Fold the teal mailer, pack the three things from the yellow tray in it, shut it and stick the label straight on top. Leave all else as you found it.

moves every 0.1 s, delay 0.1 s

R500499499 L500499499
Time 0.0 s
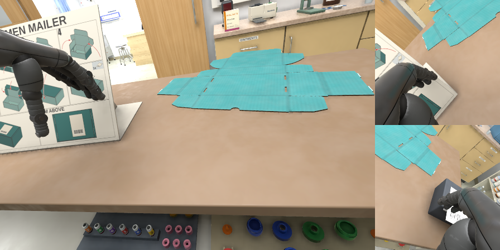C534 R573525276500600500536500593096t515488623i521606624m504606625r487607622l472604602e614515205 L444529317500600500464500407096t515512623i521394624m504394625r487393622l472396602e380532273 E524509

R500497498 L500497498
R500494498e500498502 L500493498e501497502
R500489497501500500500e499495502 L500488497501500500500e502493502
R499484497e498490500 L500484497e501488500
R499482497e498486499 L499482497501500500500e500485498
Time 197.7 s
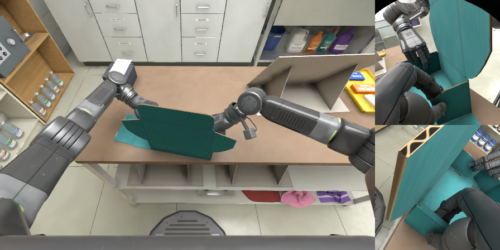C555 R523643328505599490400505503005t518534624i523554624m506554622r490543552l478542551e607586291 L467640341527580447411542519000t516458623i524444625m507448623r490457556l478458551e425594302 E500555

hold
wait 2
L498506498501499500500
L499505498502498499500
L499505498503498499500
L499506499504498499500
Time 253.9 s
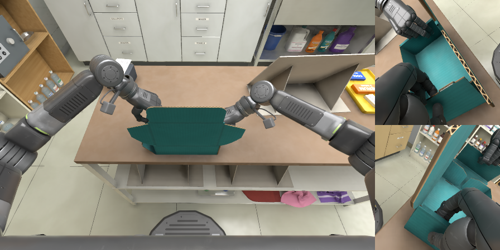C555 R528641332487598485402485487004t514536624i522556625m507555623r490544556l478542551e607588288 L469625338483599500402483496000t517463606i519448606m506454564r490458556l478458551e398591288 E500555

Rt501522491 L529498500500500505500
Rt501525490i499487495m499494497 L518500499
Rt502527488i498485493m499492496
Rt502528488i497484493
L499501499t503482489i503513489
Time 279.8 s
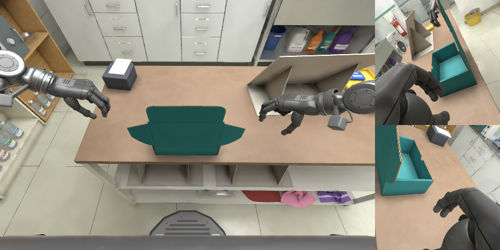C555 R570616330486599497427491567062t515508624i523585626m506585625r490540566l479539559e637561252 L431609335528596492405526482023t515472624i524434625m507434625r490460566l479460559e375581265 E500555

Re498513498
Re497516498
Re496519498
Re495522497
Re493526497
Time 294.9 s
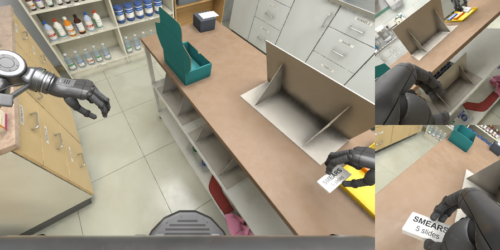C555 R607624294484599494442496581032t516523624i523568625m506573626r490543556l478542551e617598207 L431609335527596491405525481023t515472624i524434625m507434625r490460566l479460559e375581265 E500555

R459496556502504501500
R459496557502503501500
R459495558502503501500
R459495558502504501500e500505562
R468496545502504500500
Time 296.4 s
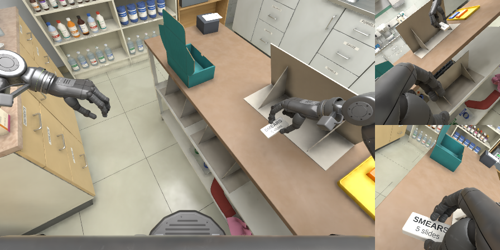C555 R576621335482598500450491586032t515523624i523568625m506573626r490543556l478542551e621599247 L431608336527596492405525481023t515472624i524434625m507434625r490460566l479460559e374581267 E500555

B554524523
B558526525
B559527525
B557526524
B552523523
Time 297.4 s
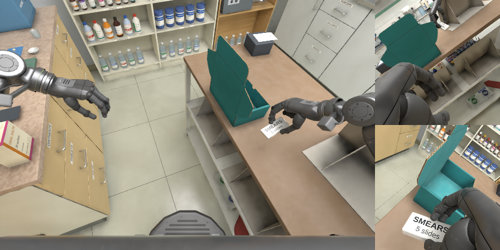C556 R576621333483598499450492586032t515523624i523568625m506573626r490543556l478542551e623599242 L431609334528596491405526481023t515472624i524434625m507434625r490460566l479460559e376580263 E500555

hold
hold
hold
hold
hold
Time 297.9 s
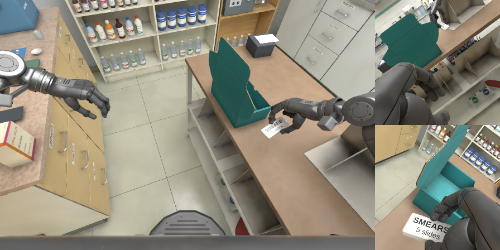C555 R576621334482598500450491586032t514523624i523567625m506573625r490543556l478542551e622599245 L431608335527596491405525481023t515472624i524434625m507434625r490460566l479460559e375581266 E500555

hold
hold
Rt501512498
hold
R500499501
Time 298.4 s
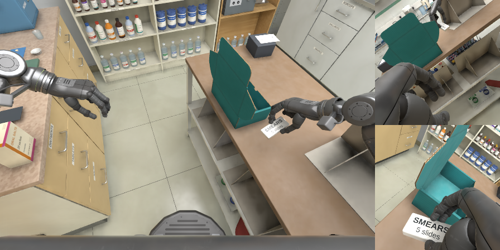C555 R576621334482598499450492586032t514523625i523567625m506573625r490543556l478542551e622599244 L431609335527596491405525481023t515472624i524434625m507434625r490460566l479460559e375581265 E500555

R494499520498502500500
R486499543495504500500
R480499559494505499500
R478500564495504499500
R478500562497503499500
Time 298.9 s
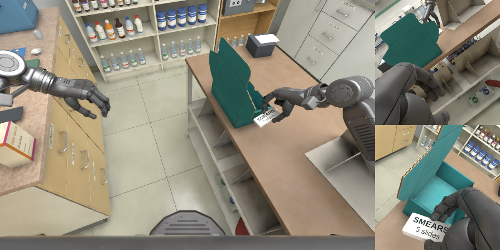C555 R571621348483598494454497589032t515523625i523568625m506573625r490543556l478542551e617600262 L431609335527596491405525481023t515472624i524434625m507434625r490460566l479460559e375581265 E500555

R479500558499502500500
R480501556500502500500
R480502554
R481505551
R482509547
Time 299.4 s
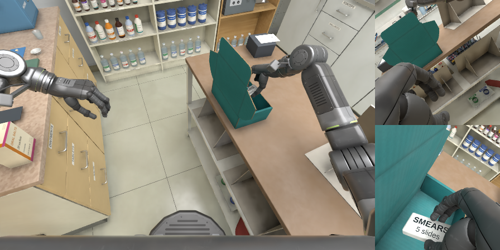C555 R560622378483598491457501590032t515523625i523568625m506573625r490543556l478542551e598597289 L431609335527596491405525481023t515472624i524434625m507434625r490460566l479460559e375580264 E500555

R488520533
R494533517
R500542504
R502544499
R502538498
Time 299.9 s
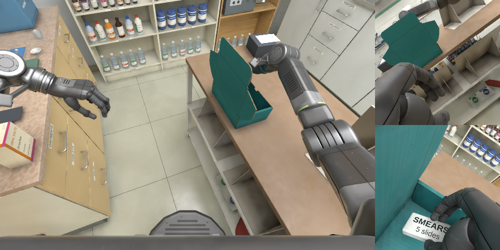C555 R555635393483598491457501590032t515523625i523568625m506573625r490543556l478542551e585593299 L431609334527596491405526481023t515472624i524434625m507434625r490460566l479460559e375580264 E500555

R501530498
R500516500
R500508499t501512497i500496499m500493499
hold
hold
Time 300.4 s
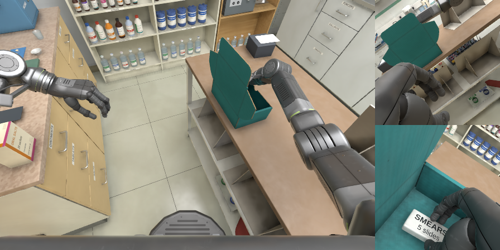C555 R555646394483598493457499590030t515523625i523566625m506570624r490543556l478542551e582596300 L431609335528596491405526481023t515472624i524434625m507434625r490460566l479460559e375581265 E500555

Rt501509498i500499500m500497500
Rt500503500i500501500m500499500
Rt499500500m500501500
Rt500499500i500503500m500502500
Rt500499500i500504501m500504501
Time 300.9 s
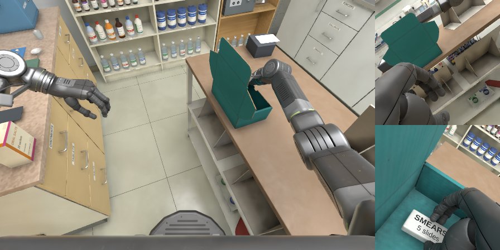C555 R555646394483598493457499590032t515520625i524565624m506569624r490543556l478542551e582596300 L431609335528596491405526481023t515472624i524434625m507434625r490460566l479460559e376581265 E500555

Rt500499500i500505501m500504501
Rt500495500i500510501m500507501r500499502l500499501
Ri500511500m500507500r500498504l501498503
Ri500510500m500504500r500499503l501498506
Ri500503500r500499506l500500504
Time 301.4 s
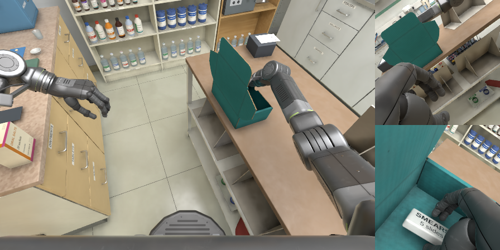C555 R555648393483598492457500590048t515516625i524578625m506579625r490541559l478540553e581596299 L431609334527596491405525481023t515472624i524434625m507434625r490460566l479460559e375580264 E500555

Rl500500502
Rr500499504l500500502
Ri500499501r500500502
Ri500499501r500500502l500500502
Ri500499500r500500502
hold
Rl501499501
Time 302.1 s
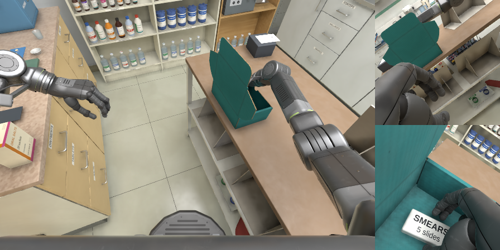C555 R555648393483598492457500590048t515515625i523578625m506579625r490540566l478540559e581596299 L431609334528596491405526481023t515472624i524434625m507434625r490460566l479460559e375580264 E500555

hold
R502499498
hold
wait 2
R500480499
R501461498
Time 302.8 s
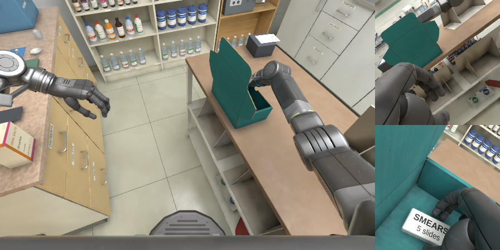C555 R555648393483598492457500590048t515515625i523578625m506579625r490540566l479539560e582596299 L431609334527596491405526481023t515472624i524434625m507434625r490460566l479460559e375580264 E500555

R502451497
R504457492
R510467480500503500500
R519478465500506500500i500501500
R527491450499508501500
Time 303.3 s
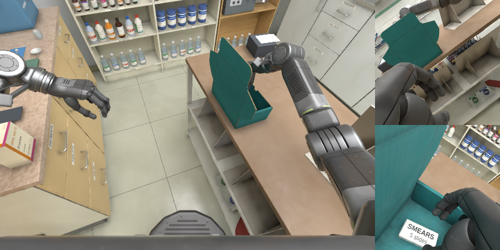C555 R557628389483598493458500591049t515515625i523578625m506579625r490540566l479539560e590595296 L431609334528596491405526481023t515472624i524434625m507434625r490460566l479460559e375580264 E500555

R531497441499510501500m500501501
R532501437500510501500
R533502435500510500500t500499500
R532502436499510500500
R532502437499511500500i500501500
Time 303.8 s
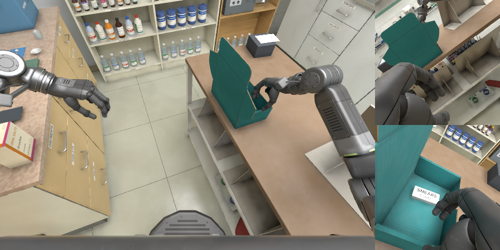C555 R572626360482598496474499597049t515515625i524579625m506580626r490540566l479539560e610603269 L431609335528596491405526481023t515472624i524434625m507434625r490460566l479460559e375580265 E500555

R531502439499510501500
R530502439499510501500m500501500e518492431
R531502439499510500500e502502430
R532502438499510500500t500499500i500501500e491504428
R533502436499510500500e484501425
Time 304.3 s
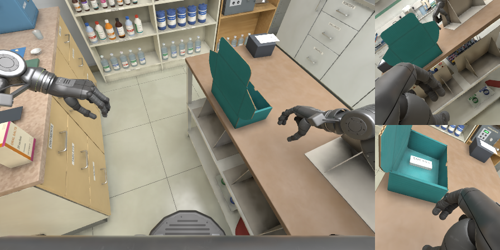C555 R587627329481598499493499600051t515514625i524580625m506580626r490540566l479539560e622600234 L431609335528596491405526481023t515472624i524434625m507434625r490460566l479460559e375581265 E500555

R533502437499510500500
R533503437499511500500
R532503437499511500500t500499500i500501500m500501500
R532502437499512499500
R532501436499512499500t500499500i500501500e449496445
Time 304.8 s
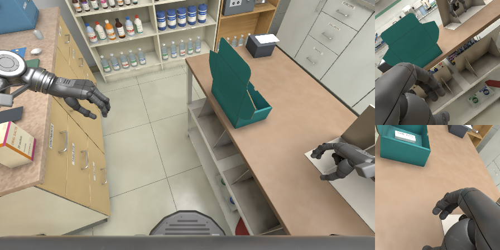C555 R603628298480598503511499599052t515513625i524581625m506581626r490540566l479539560e609600197 L431609335528596491405526481023t515472624i524434625m507434625r490460566l479460559e375581265 E500555

R531501436499513500500e438507459
R529502434499514500500t500499500i500501500m500501500e432516473
R527501434499516500500e437508478
R526501435499516500500t500498500i500501500m500501500e448495477
R526500434499517500500e455490480
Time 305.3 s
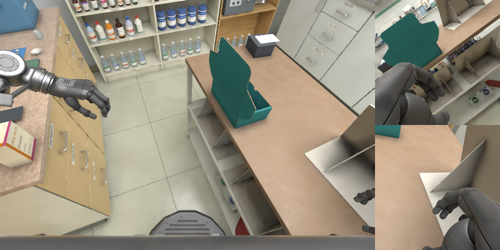C555 R619628265482598507535499594055t514512625i524582625m506582626r490540566l479539560e579602177 L431609335527596491405526481023t515472624i524434625m507434625r490460566l479460559e375581266 E500555

R525500434500517500500i500501500m500501500e459498491
R525500434500517500500i500501500e465508502
R525499435499517500500t501499500i500501500m500502500e475513509
R526499439499516500500i500501500m500501500e489520517
R529499443499516501500t500499500i500501500m500501500e502524523
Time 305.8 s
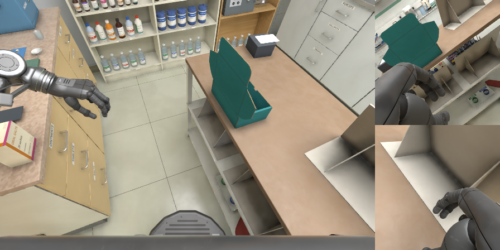C555 R632627231486598512561499579058t515510625i524583625m506583626r490540566l479539560e560603174 L431608335528596491405526481023t515472624i524434625m507434625r490460566l479460559e375581266 E500555

R535500451500516501500i500501500e515515516
R542499459499516500500t500499500i500501500m500501500e524501503
R551498469499515500500i500501500e533493497
R557496478499515500500t500499500i500501500m500501500e541490498
R564495487499514500500e548489502
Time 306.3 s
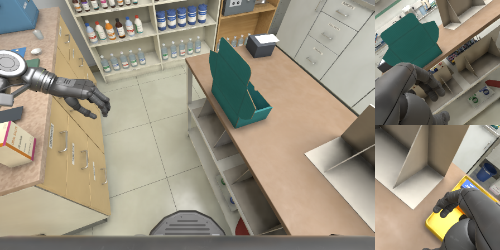C555 R651627206489598516581500559060t515509625i524584625m506584626r490540566l479539560e567608179 L431609335528596491405526481023t515472624i524434625m507434625r490460566l479460559e375581266 E500555

R568495492499514499500t500499500i500501500m500501500
R571495496499514499500
R567496497499514500500
R545497499499509500500
R518498501499504499500
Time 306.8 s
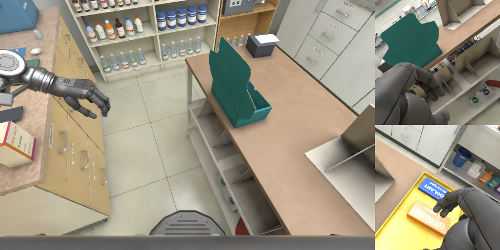C555 R685625201492598519593500537062t515509625i524585625m506585626r490540566l479539560e593600182 L431608335527596491405525481023t515472624i524434625m507434625r490460566l479460559e375581266 E500555

hold
hold
hold
hold
hold
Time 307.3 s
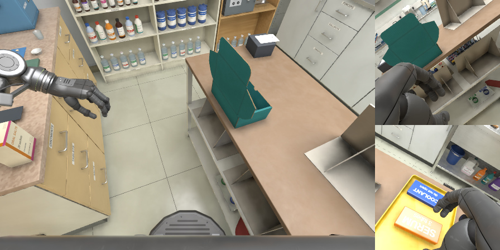C555 R689624201494598518594500534062t515508625i524585625m506585626r490540566l479539560e597598183 L431608335527596491405525481023t515472624i524434625m507434625r490460566l479460559e375581266 E500555

R500500503
hold
hold
hold
R507514505i500499500m500499500
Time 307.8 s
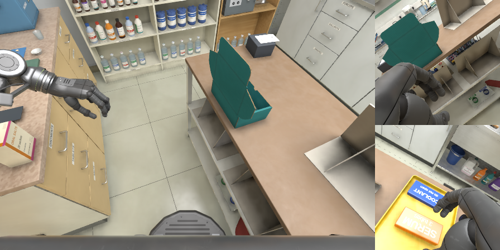C555 R689625201494598518594500534062t515508625i524585625m506585626r490540566l479539560e596598184 L431608335527596491405525481023t515472624i524434625m507434625r490460566l479460559e375581266 E500555

R514529508500499500500t500499500i500499500
R518537510t500500499
R517535509
R511530506
R505524503
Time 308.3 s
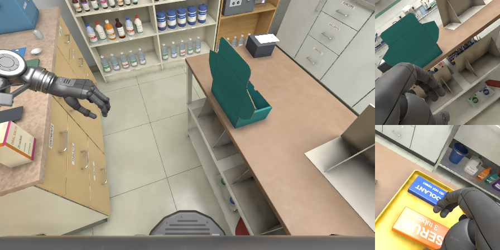C555 R696638204493598518594500535061t515508624i524585625m506585626r490540566l479539560e601601189 L431608335527596491405525481023t515472624i524434625m507434625r490460566l479460559e375581266 E500555

R501520502t500500501
R500517501
R499511501
hold
Rm500501500
